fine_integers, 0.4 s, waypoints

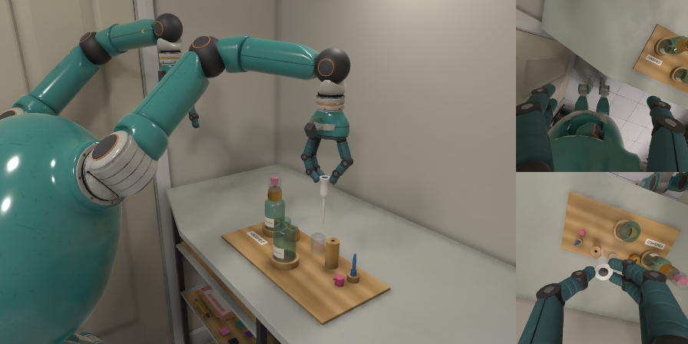R 398 -512 238, -1 1 -100, 0 100 1, 17, tips 0 -17 145, 12 17 146, -12 17 146. L 366 -65 319, 0 0 -100, 0 -100 0, 126, tips 0 75 145, 12 -74 147, -12 -74 147. Camera -326 -880 533, 75 57 -33, 61 -80 -1
39761,-51240,23844,5,-31354,-79,1745,0,-1743,14493,1152,1712,14612,-1151,1712,14610,36626,-6525,31943,-31403,-13,24,12610,0,7516,14543,1151,-7410,14652,-1151,-7410,14652

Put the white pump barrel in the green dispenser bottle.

35411,-43606,25221,14,-31339,-105,241,0,-1247,14287,1152,1293,14471,-1151,1293,14470,36593,-6470,31971,-31413,-14,13,12610,0,7516,14543,1152,-7410,14652,-1151,-7410,14652
